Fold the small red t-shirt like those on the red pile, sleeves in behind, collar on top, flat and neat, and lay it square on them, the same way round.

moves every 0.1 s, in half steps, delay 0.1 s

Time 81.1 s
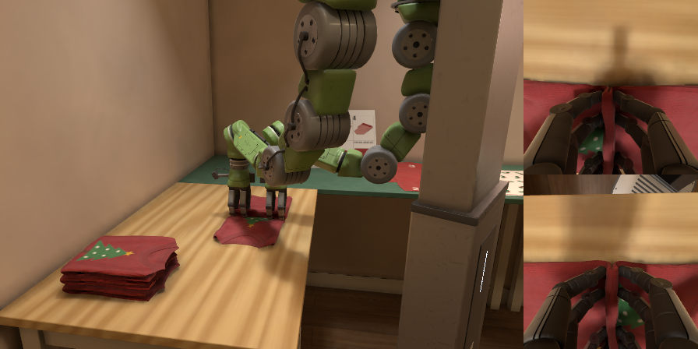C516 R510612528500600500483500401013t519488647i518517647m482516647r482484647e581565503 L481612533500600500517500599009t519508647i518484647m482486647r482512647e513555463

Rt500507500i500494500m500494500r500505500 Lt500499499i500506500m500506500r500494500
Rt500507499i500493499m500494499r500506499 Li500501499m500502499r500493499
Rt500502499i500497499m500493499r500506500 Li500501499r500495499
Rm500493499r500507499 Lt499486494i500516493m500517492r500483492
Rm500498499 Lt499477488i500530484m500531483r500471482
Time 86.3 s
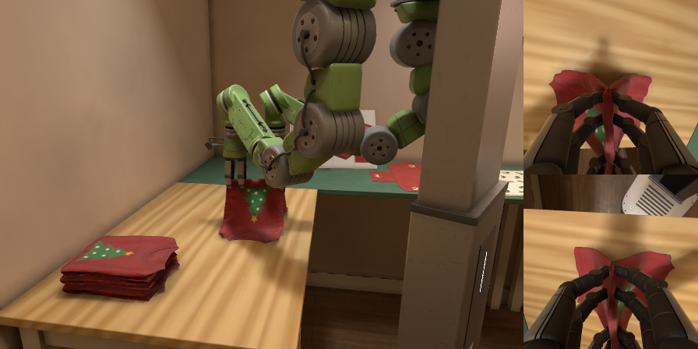C516 R509583522501599513493513401002t519494647i518512646m482509646r482490646e579550501 L479583524501599514506486599003t519505646i518486646m482489646r482507646e514552454

R501460490512488499500 L500462476512488499500
R499460490514488501500 L500460476512488501500
R499460490514486501500 L500460476512486501500
R501462490514486501500 L502460476514486501500
R503462490514486501500 L504462476514486501500
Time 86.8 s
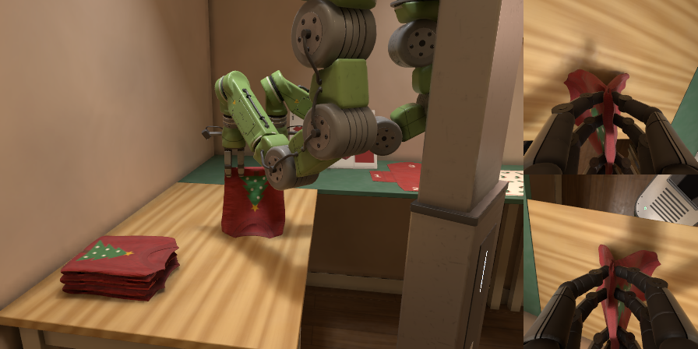C516 R508572519498597526506526404002t519494647i518512646m482509646r482490647e580542498 L479571517498596526494474596003t518505646i518486646m482489646r482507646e517551445

R505462490514484501500 L506462474514484501500
R505462490514484501500 L508464474512484501500
R505464490514484501500e514478495 L508464474512484501500i500537478e507500486
R505466490512484503500e514484495 L508464474512484503500
R507466490512484503500e512496497 L510466475512484503500
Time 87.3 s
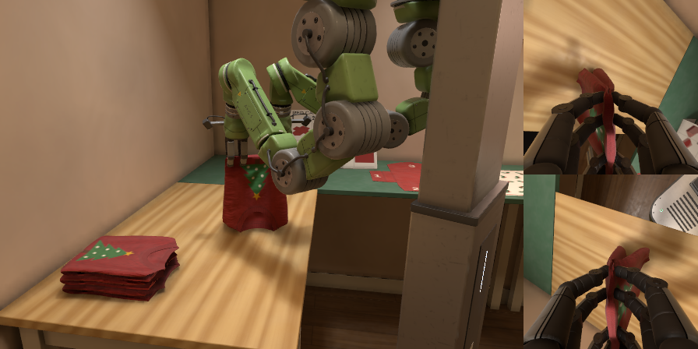C516 R509563518493593537518537409002t519494647i518512646m482509646r482490647e582538497 L480562512493593536482463591003t518505646i518487646m482489646r482507646e520552440

R507466492512484503500e510502497 L512468475512484503500
R507468490512484503500e512502497 L512470475512484503500
R509472491512484503500e512504497 L514472475510484503500
R509472491510484503500e512506499 L514472477508484503500
R509474493508484503500 L514474477508484503500
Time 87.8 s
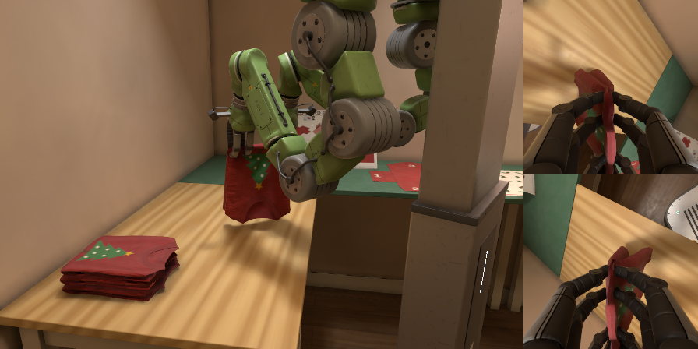C516 R510553515483588545531548418002t520494647i518512646m482509646r482490647e586538496 L483553504483588545469452582003t518505646i518487646m482489646r482508646e525553433

R509476493508484503500 L516474477508484503500
R509478491506484502500 L516478477506486502500
R509480491506486502500 L515482479506486502500
R509482493504486502500 L515484479504486502500
R509486493504486502500 L515484481502486502500
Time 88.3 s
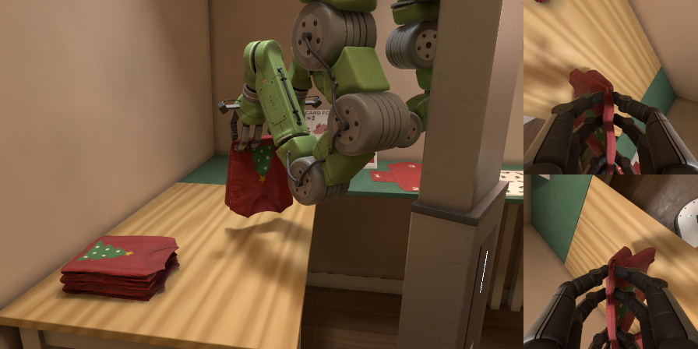C516 R512548514475585547540553425002t520494647i518511646m482509646r482490647e589538496 L486548499475584547460447575003t518505646i518487646m482489646r482507646e528554428

R506488494502488500500 L513488481502486502500
R506490494500488500500 L513492483500488500500
R507494492500488500500 L513494485500488500500
R506496494500488500500 L513496485500488500500
R506498494500490500500 L513498487500490500500
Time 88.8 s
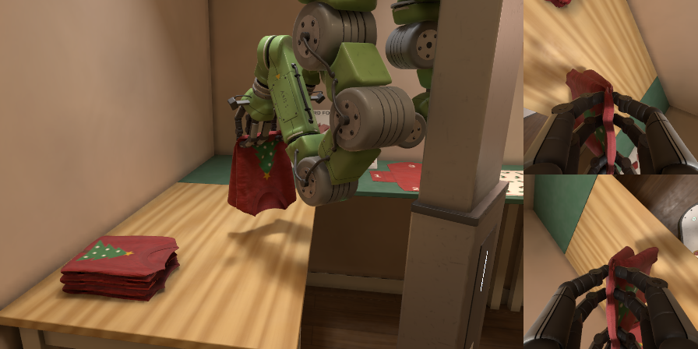C516 R513545512469584545548554431002t520494647i518511646m482509646r482490647e592539497 L489545494468584545452445569003t518505646i518487646m482489646r482507646e531552424

R506500494500492500500 L511500489500492500500
R506500496502492500500 L511500489500492500500
R504500496500492500500 L509500491500492498500
R504498496500494500500 L509498493500494500500
R504500498500496500500 L506500494500496500500
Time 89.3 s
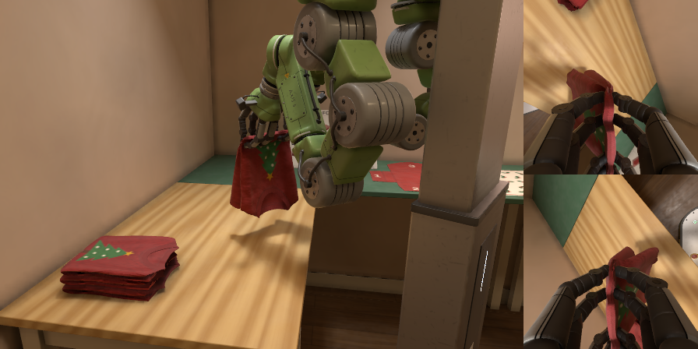C516 R514545511465584542553554435002t520494647i518511646m482509646r482490647e595540497 L491545491465584542447445565003t518505646i518487646m482489646r482507646e532552421

R502500498500496500500 L504500496
R502500498 L502500496500498500500
L502498498
hold
hold
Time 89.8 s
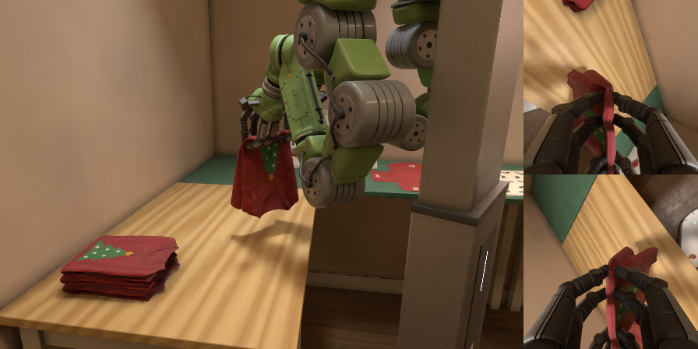C516 R515545510464584541555554436002t520494647i518511646m482509646r482490647e595540497 L492545490464584541445445563003t518505646i518487646m482489646r482507646e533552420

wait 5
B500500501
B501500507
B504500517
B507499528
B509499539
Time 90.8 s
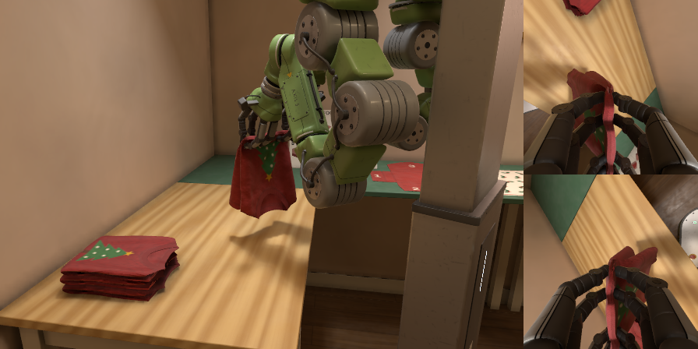C516 R512545509463584540557554438002t520494647i518511646m482509646r482490647e594540498 L491544488463584540443445562003t518505646i518487646m482489646r482507646e533552419

B511499550
B513499559
B514499566
B515499571
B517499576
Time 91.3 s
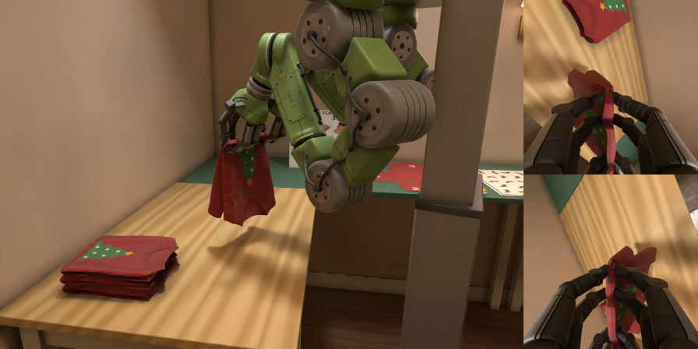C516 R496545498456584531569554451002t520494647i518511646m482509646r482490646e579540504 L479545474455584531432445548003t518505646i518487646m482489646r482507646e535552415

B517499578
B517499579
B517499578
B517499575
B516499571
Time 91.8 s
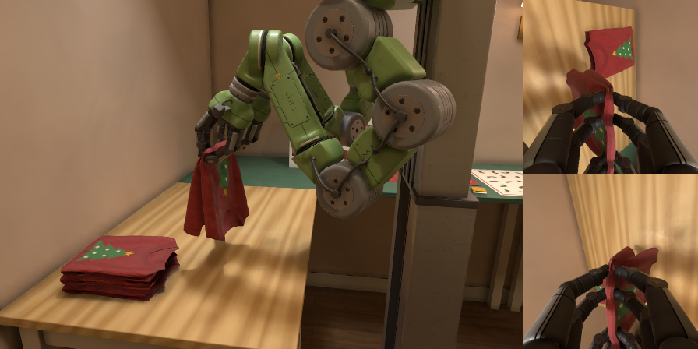C516 R477545478448584517580554473002t521494647i518511646m482508646r482490646e556540508 L468545449448584517421445527003t517505646i518487646m482489646r482507646e539552410

B514499565
B513499558
B511500549
B509500539
B506499527
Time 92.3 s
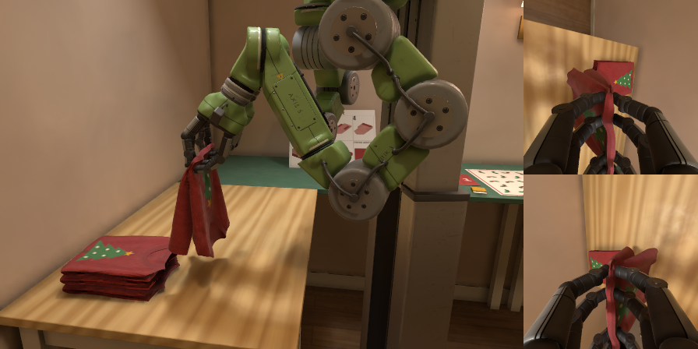C516 R468545460446584506584554491001t521494647i518511646m482508646r482490646e537540506 L465545430446584505417445509003t517505646i518487646m482489646r482507646e543552406

B503499516
hold
hold
hold
hold
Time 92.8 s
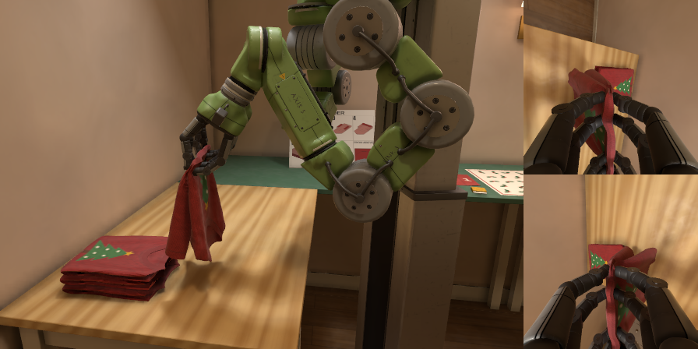C516 R467545456446584503584554495001t521494647i518511646m482508646r482490646e532540505 L466545426445584503416445505003t517505646i518487646m482489646r482507646e545552406

hold
hold
hold
hold
hold
